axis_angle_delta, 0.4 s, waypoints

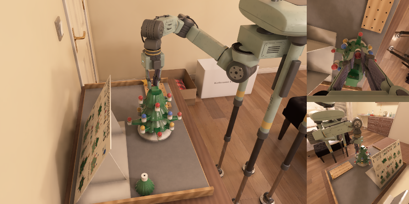R 660 47 219, 0 0 -100, -97 -25 0, 17. Base. Camera 798 901 756, -13 -80 -59, -99 16 0

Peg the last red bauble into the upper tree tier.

position: 0.0 0.0 -0.6; rotation: -1.00 0.09 -0.04 0.1; gripper: 3.2
base: 0.0 0.0 0.0
